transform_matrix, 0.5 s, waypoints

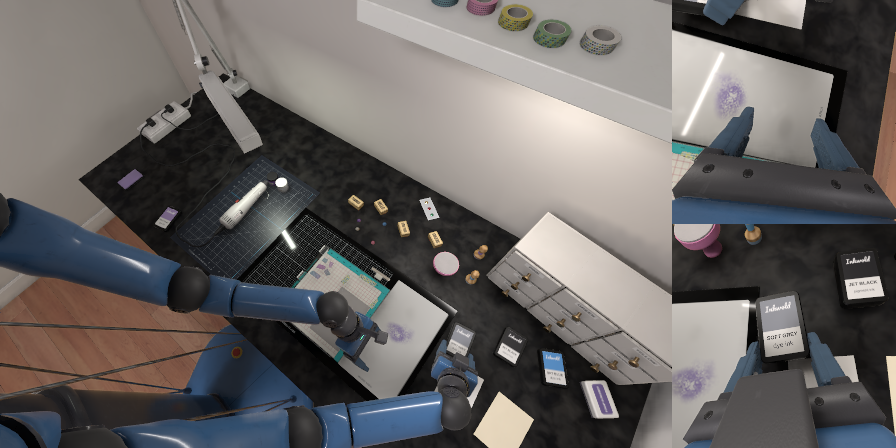R 604 -444 37, 62 19 -76, 29 -96 0, 62. L 442 -289 71, 10 -49 -87, -98 -21 0, 76. Camera 335 -348 985, 29 39 -88, 73 -68 -6
right matrix: 0.726 0.289 0.625 0.604 0.220 -0.957 0.187 -0.444 0.652 0.001 -0.758 0.037; gripper: 0.062
left matrix: 0.184 -0.978 0.102 0.442 -0.847 -0.210 -0.488 -0.289 0.499 0.004 -0.867 0.071; gripper: 0.076

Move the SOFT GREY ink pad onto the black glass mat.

right matrix: 0.483 0.771 0.415 0.548 0.583 -0.637 0.504 -0.411 0.653 -0.002 -0.757 0.038; gripper: 0.059
left matrix: 0.184 -0.978 0.102 0.442 -0.847 -0.210 -0.488 -0.289 0.499 0.004 -0.867 0.070
